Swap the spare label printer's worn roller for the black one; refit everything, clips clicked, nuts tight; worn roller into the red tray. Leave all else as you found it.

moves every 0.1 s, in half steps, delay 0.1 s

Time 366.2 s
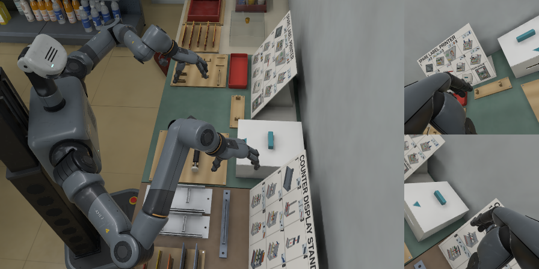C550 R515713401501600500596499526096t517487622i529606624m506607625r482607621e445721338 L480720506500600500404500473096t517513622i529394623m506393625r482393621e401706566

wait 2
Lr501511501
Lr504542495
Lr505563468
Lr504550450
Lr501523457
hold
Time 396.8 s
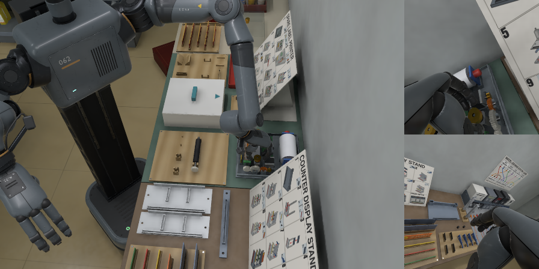C550 R415657332501600500565499424096t517487622i529606623m506607625r482607621e328664370 L540757434493600499402493480034t517479623i526428624m506428624r487460566e514640488

L500500500500500500500
hold
hold
Lt500499500i500502500m500502500
Lt500496500i500504500m500505500
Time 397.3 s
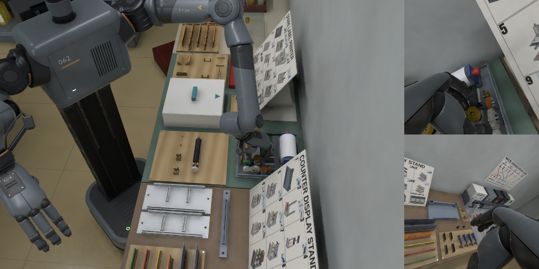C550 R414657332501600500565499424096t517487622i529606623m506607625r482607621e328664370 L540757434493600499402493480034t517479623i526428624m506428624r487460566e514641488

L499498502
Li500504500m500505500
Lt500497500i500504500m500505500
Li500504500m500505500
Lt500497500i500504500m500499500
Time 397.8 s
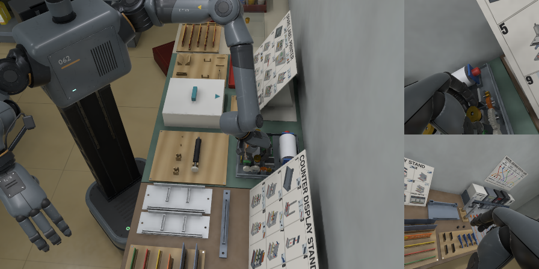C550 R414657332501600500565499424096t517487622i529606623m506607625r482607621e328664370 L540757434494600499402494480023t517474623i525434624m506435625r487460566e514640488

Lt500497500i500499500
Lt500496500
Li500503499m500504499
Lt501492498i499508498m500508498r500500497
Lt501492498
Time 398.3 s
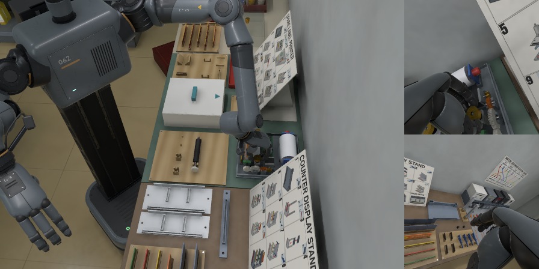C550 R414657332501600500565499424096t517487622i529606623m506607625r482607621e328664370 L539757434494600499402494480020t517471623i525434624m506435625r487460566e514640488

L500500500500492500500t501489497i499508498m500507498r500500497
L500500500499454502500t501486496i499508498m500507497r500500497
L499500502499412502500t502485495i499508498m500508497r500500497
L499500502500392500500t503483495i499509498r500500497
L499500502500388500500t503481494i499510497m500509496r500500497
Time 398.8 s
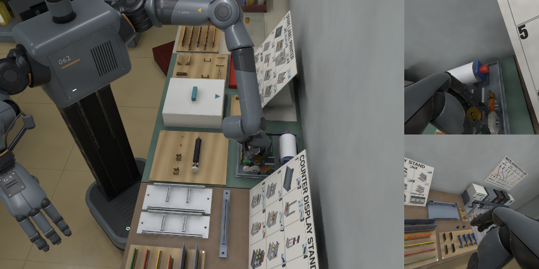C550 R414657332501600500565499424096t517487622i529606623m506607625r482607621e328664370 L540757434494600496420493441017t516471623i525436624m506437624r487460561e513646483

L499500502500388500500t503479493i499512496m500510496
L499500502500388500500r500499498
L497500501500390500500
L497500501500390500500r500499499
L497500501500390500500
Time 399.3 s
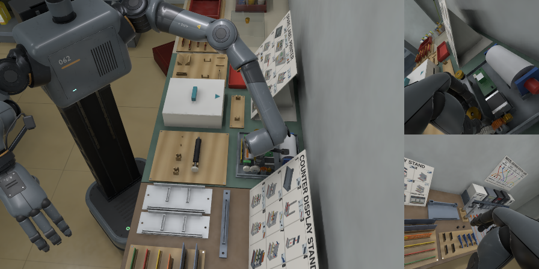C550 R415657332501600500565499424096t517487622i529606623m506607625r482607621e328664370 L540757435501600493512493401017t517471623i525437624m506437624r487459558e510661477

L497500501498390499500r500499499
L497500501498390499500
L497500501500390500500
L497500501500388500500
L497500501498388499500e525496569
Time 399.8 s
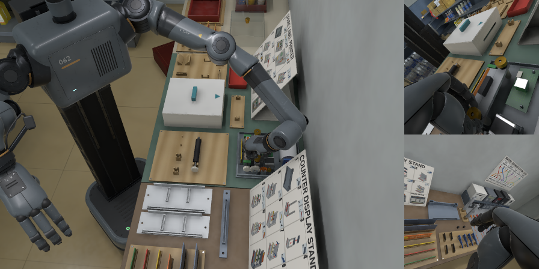C550 R415657332501600500565499424096t517487622i529606623m506607625r482607621e328664370 L540757435506600498592493460017t517471623i525437624m506438624r486458557e510670484

L497500501499390497500
L498500499498388499500
L498500499498388499500
L498500499498396499500
L498498499498434499500
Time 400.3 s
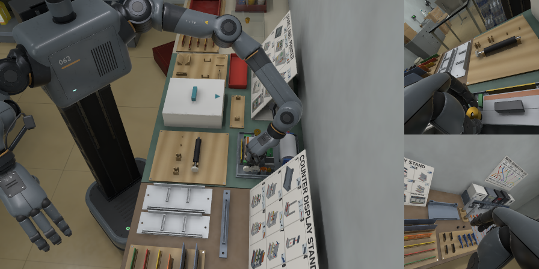C550 R414657333501600500565499424096t517487622i529606623m506607625r482607621e328665370 L539757435506600505580492559017t516471623i525437624m506437624r486458557e515665507

hold
hold
hold
Lt503483494i499508497m500507497
L497500501500500500500t501494498i500503499m500502499
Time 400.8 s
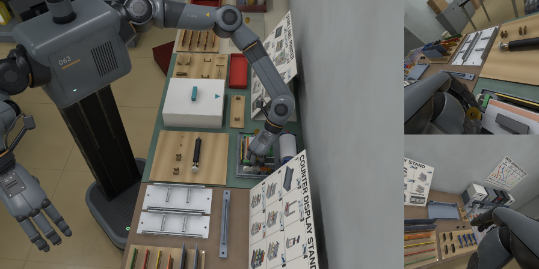C550 R415657332501600500565499424096t517487622i529606623m506607625r482607621e328665370 L539757435505600505568493573017t516471623i525437624m506437624r486458557e515664510

Lt500501500i500499500m500499500
Lt500501500m500499500
Lt500501500i500498500m500498500
Lt500501500i500497500m500497500
Lt501504500i501494500m500493500r500501502
Lt501506500i501493500m500492500r500501505
Lt501505500m500495500r500502506
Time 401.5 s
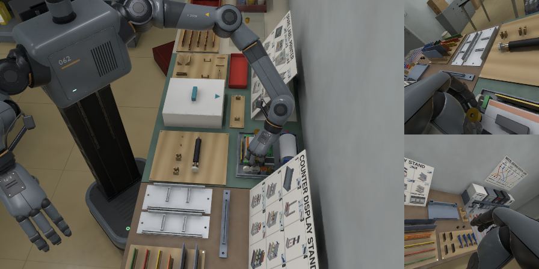C550 R414657332501600500565499424096t517487622i529606623m506607625r482607621e328665370 L539757435505600505568493573028t516476623i525432624m506431624r487458558e515664510

Lt500502500r500501506
L501498498496500502500r500501505
L499496497480500518500
L496496495466500532500r500500502
L484498499473500525500
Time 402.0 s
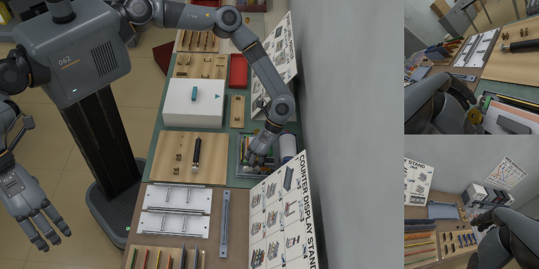C550 R414657332501600500565499424096t517487622i529606623m506607625r482607621e328665370 L539756434496600496568505573035t516480623i526428624m506428624r487460566e513669511

L470500501
L464500492t501497500
L465498481499500502500t502494500
L474498470t502492500
L488500460t500490499
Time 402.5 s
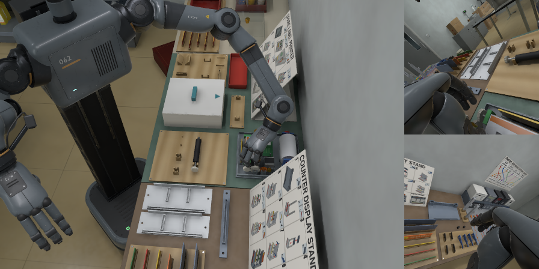C550 R415657333501600500565499424096t517487622i529606623m506607625r482607621e328665370 L532756433488599488567517573040t519485624i526428624m506428624r487460567e513670514

R499500497 L509500462t498491499
L523500470t495495499
R503502499 L534502487t494500500
R504500501 L535502502t495503500
L529500518t498505501
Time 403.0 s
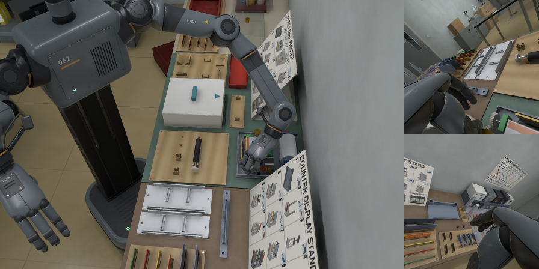C550 R414657332501600500565499424096t517487622i529606623m506607625r482607621e328665370 L535756425488598487567517572027t516472623i526428624m506428624r487460567e513673506

L521500529t500507501
R501500503 L506498533t501507501
L491500535t502507501
L475502529t505505501
L464500517t507501500
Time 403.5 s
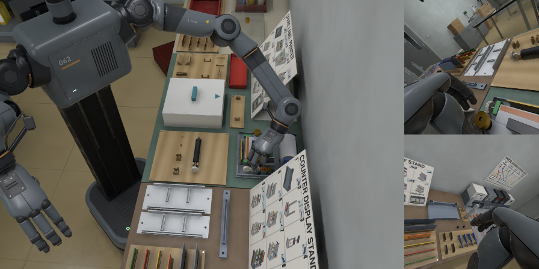C550 R415657332501600500565499424096t517487622i529606623m506607625r482607621e328665370 L538756432489599487567517572038t512482624i526428624m506428624r487460567e513671512

L461498497t506498500
R497500498 L465498481t504495500
L479500471t502495500
L493500464t500493500
R498500499 L508500464t498493499
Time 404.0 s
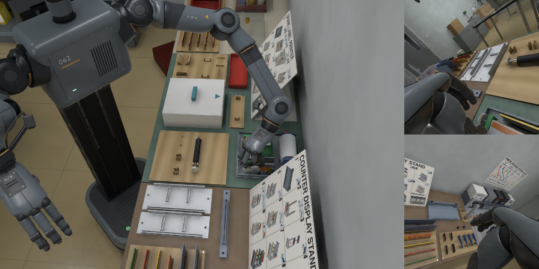C550 R415657333501600500565499424096t517487622i529606623m506607625r482607621e328665370 L531756430488599488567517572038t521483624i526428624m506428624r487460567e513671513

L522498472t496495499
L534500487t494499500
R506500499 L538502502t494503500
L534502518t495506501
L523502530t496508501
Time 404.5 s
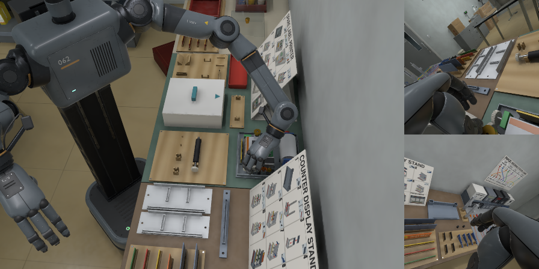C550 R414657332501600500565499424096t517487622i529606623m506607625r482607621e328664370 L537755425488598487567518572027t517472622i526428624m506428624r487460567e513673506

R502500504 L510502538t498509501
L493502539t500510501
L478502531t504508501
L466502518t507503501
R494498501 L462500498t507498501e503484517
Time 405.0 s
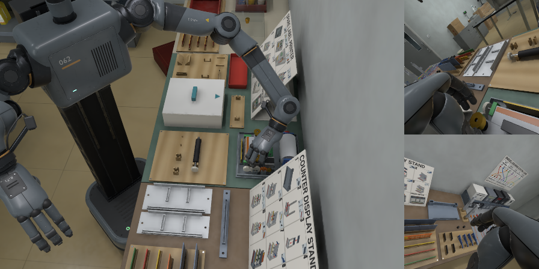C550 R415657333501600500565499424096t517487622i529606623m506607625r482607621e329665370 L537755434488599487567517572041t512486624i526428624m506428624r487460567e513671514

L467500484t506495500
L481498472t503493500
L493498464t501492499
R499502497 L508498464t498491499
L523498470t495492499
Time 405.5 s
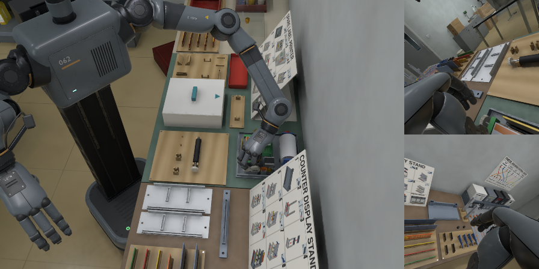C550 R414657333501600500565499424096t517487622i529606623m506607625r482607621e328665370 L531755429488598488567517573037t524481624i526428624m506428624r487460567e513670511

L536500483t493497499
L538504502t493502500
R506498502 L532504520t495505500
L523500530t497506501
L507500539t499508501
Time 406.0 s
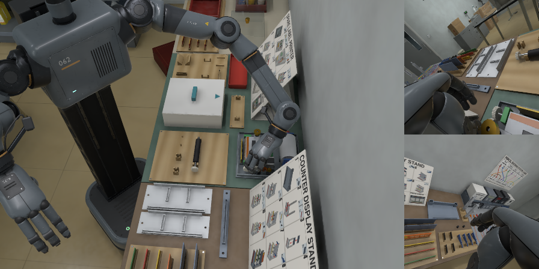C550 R414657332501600500565499424096t517487622i529606623m506607625r482607621e328665370 L538755427488598487567517572028t515473622i526428624m506428624r487460567e513672507

R501500503 L495502538503500495500t501508501
L494504533521500480500t504507501
L500502522536500469500t506503501
R496498499 L503498507526500477500t504499501
L502498501511500491500t502497500
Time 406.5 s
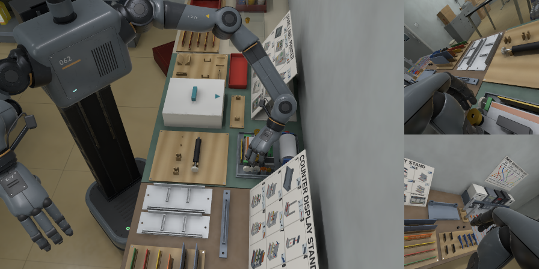C550 R415657333501600500565499424096t517487622i529606623m506607625r482607621e329665370 L539756435503600503568495573038t516483624i526428624m506428624r487460567e515664511

hold
L502500501
R501500503 L500500500495500504500
L497498493479500520500
L492498490464500534500
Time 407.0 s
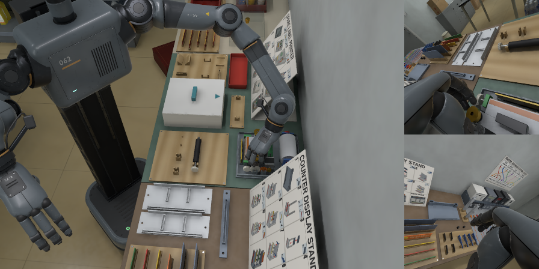C550 R415657333501600500565499424096t517487622i529606623m506607625r482607621e328665370 L540755435502600503568496573035t517479624i526428624m506428624r487460567e514666511

L482500495470498526500
L470502501
L463500494
L465500481t501494500
L476498469t500492499
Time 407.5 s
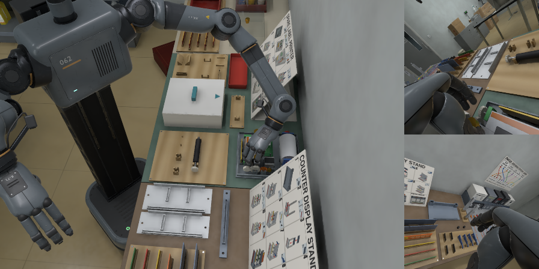C550 R415657333501600500565499424096t517487622i529606623m506607625r482607621e329665370 L534755434488598487566518573041t517485624i526428624m506428624r487460567e513670515

R498502496 L490498459t499490499
L508498460t497491499
L523500470500502500500
L531502490t497501500
L533500506
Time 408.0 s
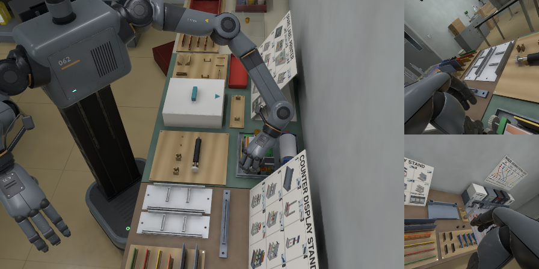C550 R414657332501600500565499424096t517487622i529606623m506607625r482607621e328665370 L534755425488598487567518572029t517474623i526428624m506428624r487460567e513672507

R501498503 L526500518t499505501
R503498502 L517500529t500506501
L506500533t501506501
L492502536t502507501
L477502530t505505501
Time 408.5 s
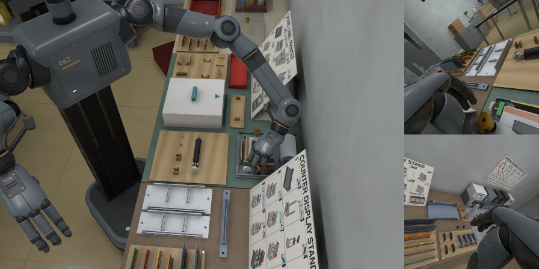C550 R415657332501600500565499424096t517487622i529606623m506607625r482607621e329665370 L539755430488598487567518572034t512479623i526428624m506428624r487460567e513672510

L465500519t507502500
R494498501 L461498497t506498500
L465498481t505495500
L479500471t502494500
R499502497 L493500464t500492499
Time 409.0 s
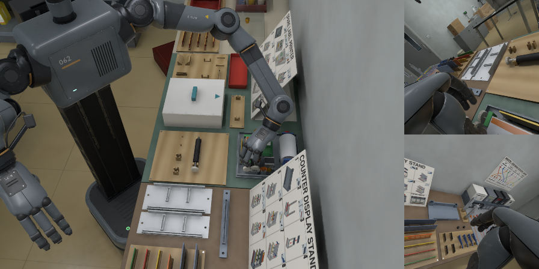C550 R415657333501600500565499424096t517487622i529606623m506607625r482607621e329665370 L532755432488598487567518572041t520485624i526428624m506428624r487460567e513670514

R498502499 L508498464t497492499
L522498472t495494499
L532500486t494498500
R504500501 L537502503t494502500
L531502519t496504500
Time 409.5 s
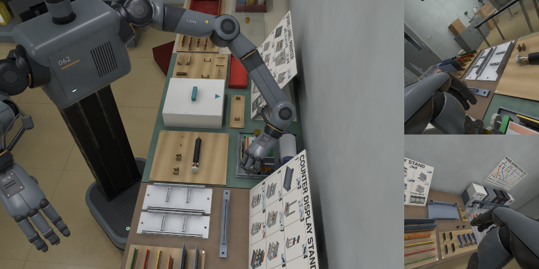C550 R414657332501600500565499424096t517487622i529606623m506607625r482607621e328665370 L535755425488598487567518572029t518473623i526428624m506428624r487460567e513673506

L521502529t498506501
R501498503 L507500536t499508501
L492500536t501508501
L478502528t504507501
L465502515t506502501
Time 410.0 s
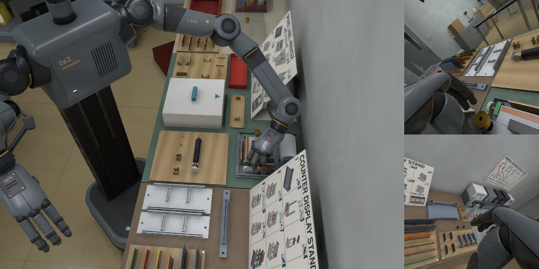C550 R415657332501600500565499424096t517487622i529606623m506607625r482607621e328665370 L538755432488598487567517572038t512483623i526428624m506428624r487460567e513671512

L462498495t505498501
L466498482t503495500
L482500470t501493500
R498502496 L495498465t499494499
L511498464t497495499
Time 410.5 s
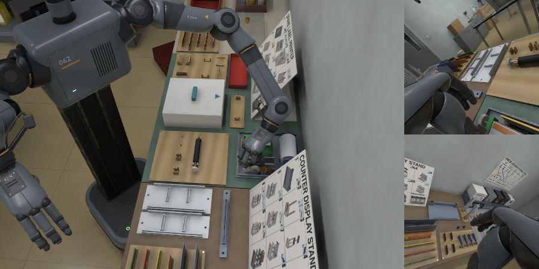C550 R414657333501600500565499424096t517487622i529606623m506607625r482607621e328665370 L531755430488598487567518573037t522481624i526428624m506428624r487460567e513671513

R501500498 L525500471t494497499
L532502488t495501500
R504500501 L535502505t496503500
L529500518t498504500
L518500527t499504501
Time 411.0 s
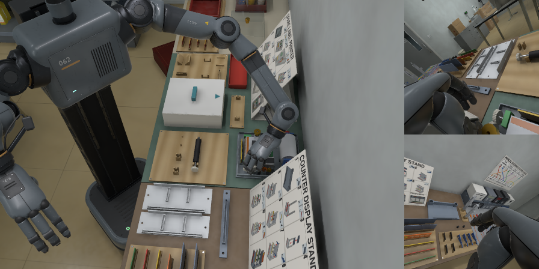C550 R414657332501600500565499424096t517487622i529606623m506607625r482607621e328665370 L537755426488598487567518572031t515476623i526428624m506428624r487460567e513673506

R501498503 L505500535t500504501e501486523
L493500534502500497500t502503501
R497500501 L495502525520500482500t504500500
L499502516536500469500
L504498505527500475500t502498500
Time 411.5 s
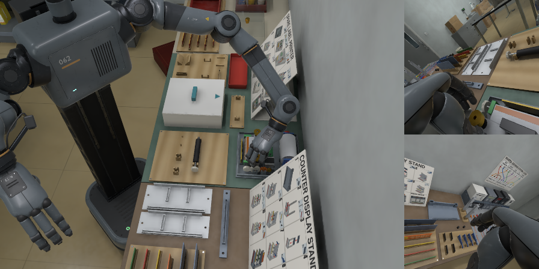C550 R415657333501600500565499424096t517487622i529606623m506607625r482607621e328664370 L539756434497600496568505573036t516481624i526428624m506428624r487460567e514665511

L502498501
hold
hold
hold
hold
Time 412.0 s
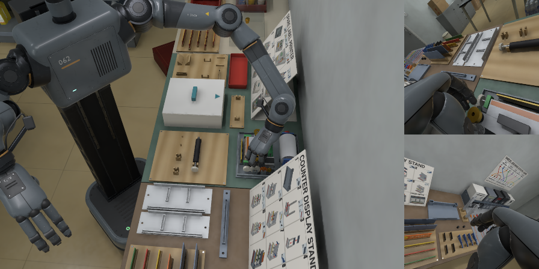C550 R415657332501600500565499424096t517487622i529606623m506607625r482607621e328664370 L540755435504600505568494573035t517480624i526428624m506428624r487460567e515664511

Lt500494500i500503501m500505501
Lm500505501
Lt500495500i500504500m500505500
Lt500495500i499506500m500506500
Lt500496500i499506500m500506500
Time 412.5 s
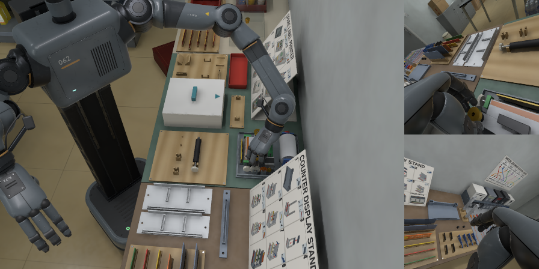C550 R414657332501600500565499424096t517487622i529606623m506607625r482607621e328664370 L540755435504600505568494573025t517474624i525432625m506433625r487460567e515664511

L500500500t500495500i499505500m500506500
Lt500498499i500502499m500502499
Lt501491497i500505498m500504497r500500499
Lt501483495i499508498m500507497r500500497
Lt502479493i499510497m500509496
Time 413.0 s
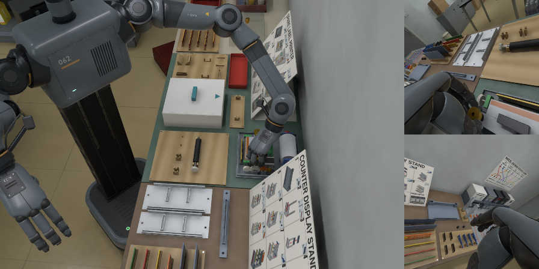C550 R414657332501600500565499424096t517487622i529606623m506607625r482607621e328664370 L540755435504600505568494573018t517471623i525435625m506438624r487460565e515664510

L500496500t502480494r500500497
L500492500i499511497m500509496r500500497
L500490500r500500497
Lr500500497
hold
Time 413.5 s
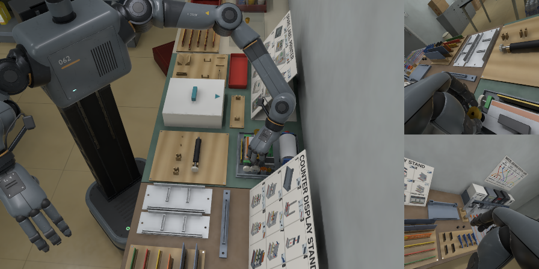C550 R414657332501600500565499424096t517487622i529606623m506607625r482607621e328664370 L540754435504600505568494573017t517470623i525435625m506438624r487460560e515663511

Lr500499497
hold
L500484500
L499458502r500499499
L493448507500520500500
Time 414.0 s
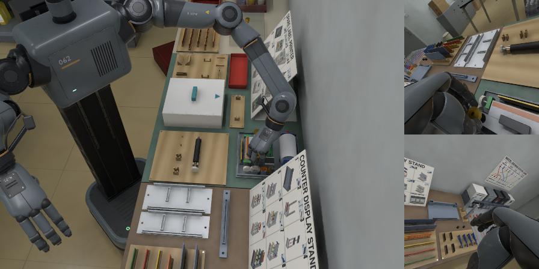C550 R415657332501600500565499424096t517487622i529606623m506607625r482607621e328664370 L540750435504600505568494573017t517470623i525435625m506438624r487459557e515660512

L480460518500556500500
L466480532500588500500
L454492546502604501500
L442500559502608501500
L430500573502608501500
